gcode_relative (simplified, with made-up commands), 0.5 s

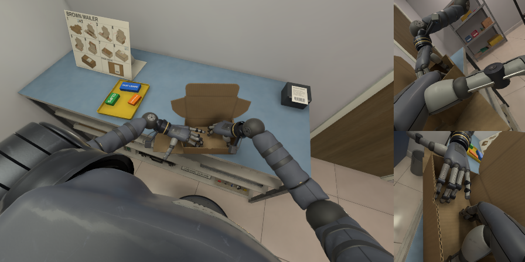R 448 78 816, 1 1 -100, 19 98 1, 95, tips 15 -8 124, 21 102 125, 5 100 124, -12 102 122, -28 102 103. L 370 192 792, 9 -41 -91, -19 89 -42, 84, tips 122 -2 32, 24 -99 126, 4 -103 125, -12 -99 122, -40 -123 85. Base. Head 26 60. Camera 107 28 1466, 45 22 -86, 44 -90 0

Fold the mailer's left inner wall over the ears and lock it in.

T1 G91 G1 X0.2 Y0.1 Z-0.5 A0.0 B0.0 C0.0 S96.0
T1 M100 (thumb) 1.0 0.0 0.0
T1 M100 (middle) -0.5 2.3 0.6
T2 G91 G1 X4.4 Y-14.2 Z10.1 A-6.4 B-1.3 C0.1 S82.9
T2 M100 (index) -5.0 -9.2 -3.6
